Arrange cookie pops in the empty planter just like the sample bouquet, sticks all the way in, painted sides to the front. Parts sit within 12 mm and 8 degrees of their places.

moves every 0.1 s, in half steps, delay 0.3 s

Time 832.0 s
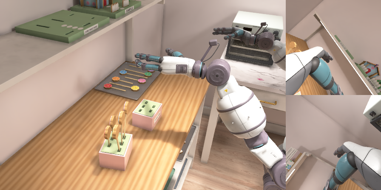C532 R617626631402504480481506598119t521486652i530630654m506630655e770673572 L512600488444507583583500556119t521513652i530370654m506370654e636681423

hold
B500502501
B502506505
B504512511
B506518516
B507523521
B508528525
B509532529
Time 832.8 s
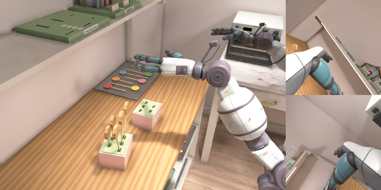C532 R613626627402504479479506598119t521486652i530630654m506630655e767673571 L511599483443507582582500557119t521513652i530370654m506370654e635681420

B510536532
B511538534
B511539534
B511538534
B510537533
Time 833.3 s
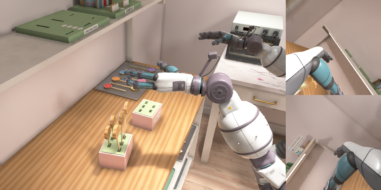C532 R590626604405504469469506595119t521486652i530630654m506630655e751673565 L503599451435507576576500565119t521513652i530370654m506370654e633681402

B510535532
B509532529
B508528526
B507524521
B505519516
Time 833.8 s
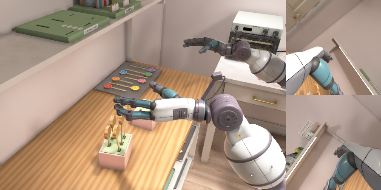C532 R566626574409504458459506591119t521486652i530630654m506630655e730673554 L497600412427507568568500573119t521513652i530370654m506370654e632681379

B504512511
B502506506
hold
hold
hold
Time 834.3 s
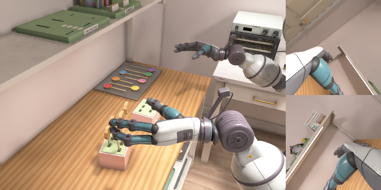C532 R555626557412504453453506588119t521486652i530630654m506630655e718673546 L496600390423507563563500577119t521513652i530370654m506370654e634681365

hold
hold
hold
hold
hold
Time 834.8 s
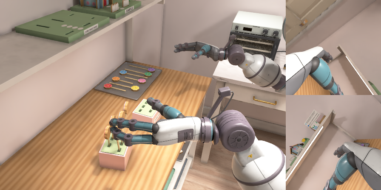C532 R555626558412504453453506588119t521486652i530630654m506630655e718673546 L497599391423507563563500578119t521513652i530370654m506370654e634681364

hold
Ri498500500m500488500
Ri495500500m500458491
Ri493500499m501433464
Ri494500499m503442446
Rm501470455
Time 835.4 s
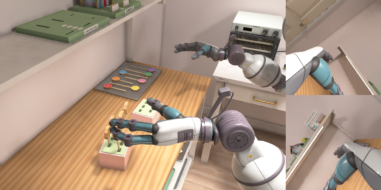C532 R555626557412504453453506588119t521486652i529630654m506622654e718673546 L496600391423507563563500578119t521513652i530370654m506370654e634681364

Rm501494477
Rm501499490
hold
hold
Rm500499499
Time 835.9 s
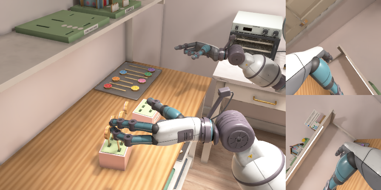C532 R555626557412504453453506588086t521486652i522629653m508556597e718673546 L496600391423507563563500578119t521513652i530370654m506370654e634681364

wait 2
R497498508487496504500t500502500i500491502e493506493 L491508505496506501500
R492496515472492510500t500505501i500488502e487510490 L480516511491512503500
R486496522460490512500t500508501i500487501 L469522515488518502500
R484498526453490515500t500509501i500489500 L463524518486522502500
R481500531449488516500t500510500i500490500 L458526522484524501500
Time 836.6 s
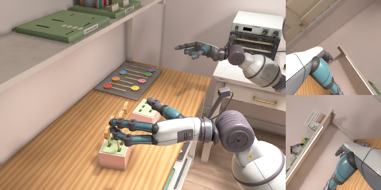C532 R555626558412502452452508587084t521487652i522627653m509554593e718673546 L496600391423507564564501577119t521514652i530370654m506370654e634681363

R481504533445486518500t500510500i500490498 L456528521482526501500
R479506533441486517500t500511500i500489493 L450530524479528503500
R479510531439486515500t500511500i501490487 L445530526477532503500
R477512529439486515500t500510497i501495492 L441534527478534501500
R477510529439488515500t501510490i501497492e500450591 L437532527478534499500
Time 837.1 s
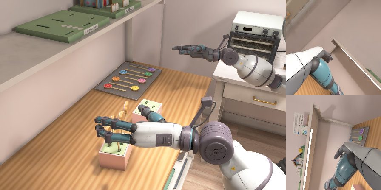C532 R551624565420470449441535573059t522501653i522607654m509554593e715672552 L487606397436515576577511563119t521514652i530370654m506370654e630672345

R479514529437488514500t502511483i501497494e496430613 L437534529478534497500
R480514527437488512500t502510496i501495499m500500498e489416624 L435532526479534495500e417380436
R480516527437488512500t499498502i500499498m500500499e476420612 L435534524479534495500e414416478
R478516527440490511500t500499497 L435534526479536495500e412452517
R478516525439490513500t499503496i500498500 L437536529481536493500
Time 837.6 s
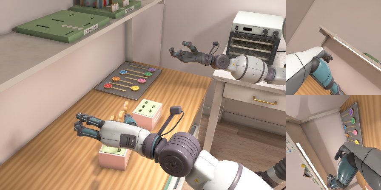C532 R546625573431436467428557539035t523519644i524595639m509554593e714661572 L473615405460531586591521535119t521514652i530370654m506370654e615646319

R480514523437490512500t500511494i501492499m500500497 L436532533483538491500
R480516523437490512500t500500496i500501500m500500501 L440536535483538491500
R480516523437490512500t500500499i500500499m499500500 L442536537485538492500
R480514523437490512500t500502499i500498498m500500497 L445538538487536492500
R482514524437492512500t500497499i500503500m500500501 L447540540487536492500
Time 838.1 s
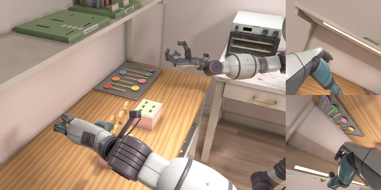C532 R541628581441419502419559499027t523525639i524590638m509554591e706648591 L458625411490547588598518501119t521514652i530370654m506370654e593634324

R482514522437492512500 L456542538487534492500
R482514522439494515500 L464540537489532492500
R482514524439494515500 L475540532491528493500
R482514524437494514500 L481538531493526493500
R484512524439496517500 L490536527493522495500
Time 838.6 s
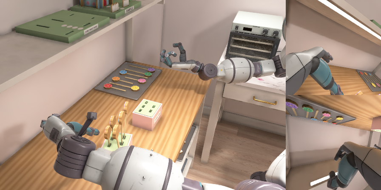C532 R537633589449426543415538464029t523524636i524592637m508554592e700654588 L446635420523555580594510467119t521514652i530370654m506370654e568628347

R484514522441498517500 L496532526495520495500
R485512520447498516500 L501526520495516495500
R487510516455498513500 L503520517496514497500
R492506513466500509500 L505512509496510499500
R494506509475500506500
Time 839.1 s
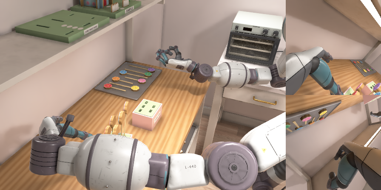C532 R533637596456451575413502450032t523522636i524594638m508554593e693665578 L443645427543557570584502446119t521514652i530370654m506370654e553617367

R497502504487500504500
hold
hold
hold
R497504506487502504500 L515502484500492500500
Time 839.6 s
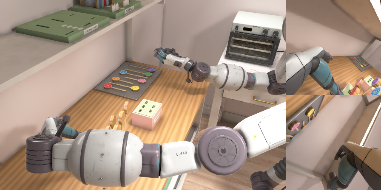C532 R530640600459471586414481452032t523522636i524594638m508554593e689671571 L444647429549557566580500440119t521514652i530370654m506370654e549613374

R492510511472506512500 L532504465500484500500
R490512513461510516500e463534452 L550506441502478500500e586578376
R488512512456512519500e456536445 L559498432502474500500
R487516520450512524500 L569500424502470498500
R486522524447514528500 L575500423502468498500
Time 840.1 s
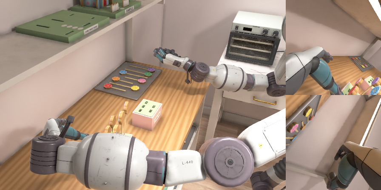C532 R530642601461478589414473456032t523522636i524594638m508554593e687673567 L447648427545558568583499445119t521514652i530370654m506370654e555620365

R484522526447518530500 L575502423502468498500
R484522524446520532500 L570502428502470500500
R484522524448520534500e422528417 L564508439502476498500
R484522526450522537500e422518427 L556512452502480498500
R483524528452524537500e427506460 L542522476502482498500
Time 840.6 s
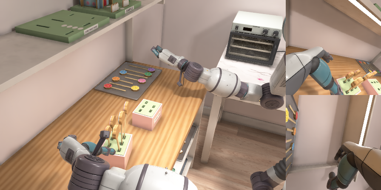C532 R527647607473511596420442484032t523522636i524594638m508554593e674683550 L462648409526558577595500468119t521514652i530370654m506370654e582632333

R483522528453524539500e435496490 L529524494502486500500
R485526530455526540500e441494503 L515522504
R485524530457528542500e440490509 L504506501500498500500
R485524528459530542500e441486513
R487524528461530542500e442484511
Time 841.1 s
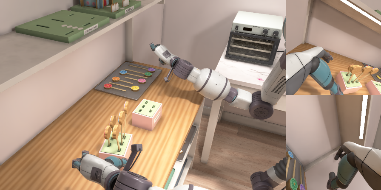C532 R523654613481545587444422528032t523522636i524594638m508554593e656686537 L475652400511558581599500486119t521514652i530370654m506370654e602634317

R487524528463532543500e443484513
R487526528463532543500e437484500
R487524528465534541500e437482504
R486526526467536541500e439478513 L500500500
R488526526469540542500e440476511
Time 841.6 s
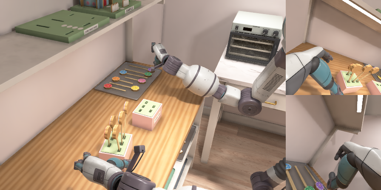C532 R520662619480567572486426566032t523522636i524594638m508554593e641683539 L475652400511558581599500487119t521514652i530370654m506370654e603634316

R488528526469540542500e438474507
R488528526471542540500e435472502
R488530524474544536500e436470508
R486530522474546536500e432466508
R488528522476548535500e426464496
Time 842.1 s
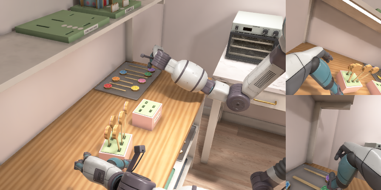C532 R516669626473577558535452580032t523522636i524594638m508554593e626678541 L475652400511558581599500487119t521514652i530370654m506370654e603634316

R489528520479546529500
R491526517482542524500
R492522515485538520500
R494518511487532516500
R497512506493518509500
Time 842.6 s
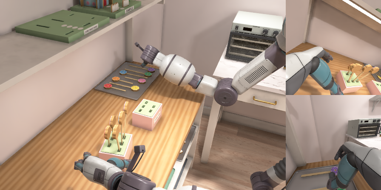C532 R513677632470580553575485564032t523522636i524594638m508554593e609669540 L475652400511558581599500487119t521514652i530370654m506370654e603634316

R500504502495506503500
hold
R500498500500500500500
hold
R502502500
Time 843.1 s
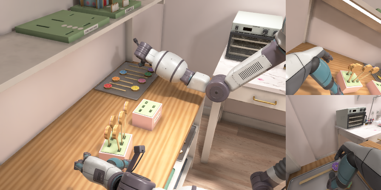C532 R512681634472581552588500547032t523522636i524594638m508554593e599663538 L475653400511558581599500487119t521514652i530370654m506370654e603634316

R508510503500510500500
R513518506500520500500
R515522508500524500500
R517524511500524498500
R517522511500524500500
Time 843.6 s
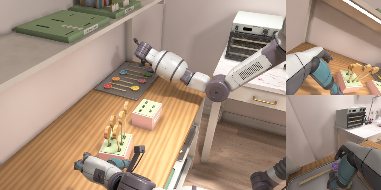C532 R512681634474581553589500545032t523522636i524594638m508554593e599663538 L475652400511558581599500487119t521514652i530370654m506370654e603634316

R515522510500524500500
R511524506500516500500
R508526503
R504528501
R502522502
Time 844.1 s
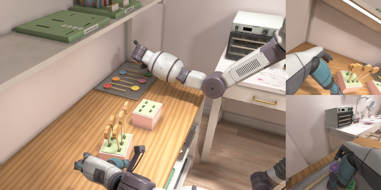C532 R517687637485581557597500525032t523522636i524594638m508554593e593659539 L475652400511558581599500487119t521514652i530370654m506370654e603634316

R500514500
R500510500
hold
R500508500i499500500
hold
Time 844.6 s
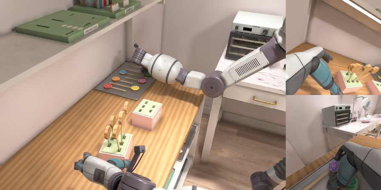C532 R518692638487581558598500522032t524522636i524594638m508554593e593658539 L475652400511558581599500487119t521514652i530370654m506370654e603634316

hold
R500504500t500504497i500497498
Rt500505497i501495498
R498502500t500500499
Rt500499501i500501500
Rt500502501i500499500m500500499
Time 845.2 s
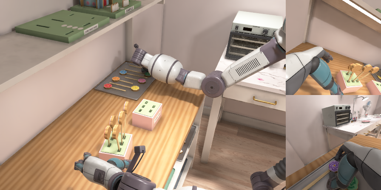C532 R518693638487581558597500522029t524524635i524592636m508554592e593658539 L475653400511558581599500487119t521514652i530370654m506370654e603634316

Rt500506500i500497500m500500496
Ri500496499
Rt501506497i501494498m500500496
Rm499500497
Rm499499497
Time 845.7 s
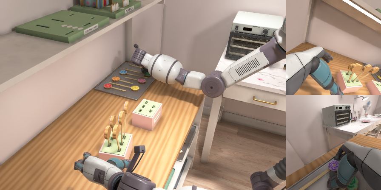C532 R518693638487581558597500522027t524525635i525591636m508554590e593658539 L475652400511558581599500487119t521514652i530370654m506370654e603634316

hold
Rt500504499m500499498
Rm500499498
Ri501495498m500499498
Rm500499498
hold
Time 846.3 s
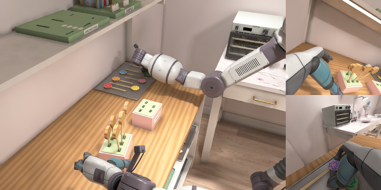C532 R518693638487581558597500522025t524526633i525590635m508553585e593658539 L475652400511558581599500487119t521514652i530370654m506370654e603634316

hold
hold
R501480494
R500462488500498498500
R498448475503490494500
R497450465507482491500
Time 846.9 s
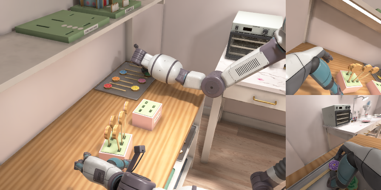C532 R518693638487581558597500522025t524526633i525590635m508552583e593658539 L475652400511558581599500487119t521514652i530370654m506370654e603634316

R497448455512472486500
R497444445515462480500
R496440433518454476500e571552489
R496438420522450477500e582554495
R495438414524446477500
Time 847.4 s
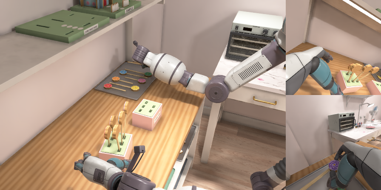C532 R517680629484579560593491537025t524526633i525590635m508552583e597663536 L475652400511558581599500487119t521514652i530370654m506370654e603634316

R494440410526444478500
R494442406528444478500
R495446404529444480500e592532522
R493448404531442481500e591524537
R493450404531442483500e586518544
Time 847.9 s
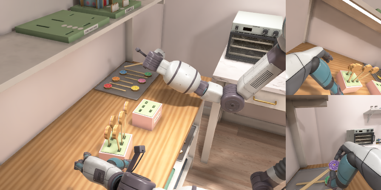C532 R515664609471571564563464569025t524526633i525590635m508552583e617676534 L475652400511557581599500487119t521514652i530370654m506370654e603634317

R493452404531444483500e581510549
R493452404533444485500e574502558
R491454403534444487500e568492567
R491458401534444487500e562486572
R491456401536444487500e552476579
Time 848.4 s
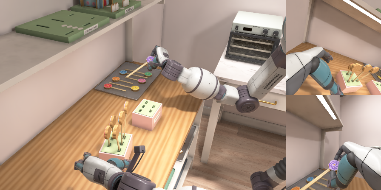C532 R513651584451561562519438576025t524526633i525590635m508552583e638681542 L475652400511557581599500487119t521514652i530370654m506370654e603634317

R489460401536444487500e542470583
R489462401538446488500e531462586
R487464401538446488500e519454588
R487464401540446488500e508446588
R486468399540446488500e496442588
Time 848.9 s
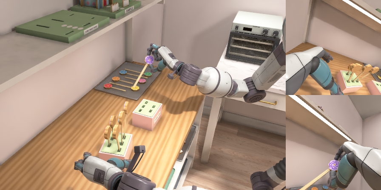C532 R510640558430550551478417552025t524526633i525590635m508552583e652677560 L475652400511558581599500487119t521514652i530370654m506370654e603634316

R486468399540448488500e483436584
R484470398540448488500e471430582
R482472398542448488500e459424579
R480476398542448488500e446418575
R478480397543448486500e433412566
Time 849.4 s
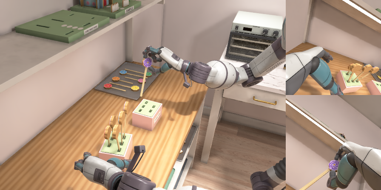C532 R507631532417544534456411506025t524526633i525590635m508552583e652665580 L475652400511558581599500487119t521514652i530370654m506370654e603634316

R475484399543450486500e422408559
R474492405540454488500e418408548
R473500413538456488500
R473508425534462489500
R473512437528466490500
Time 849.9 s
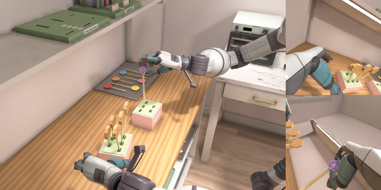C532 R501626505411543514455423454025t524526633i525590635m508552583e637646596 L475652400511558581599500487119t521514652i530370654m506370654e603634316

R479520452522474491500
R481518469515482492500
R488514484507490495500
hold
R500500500
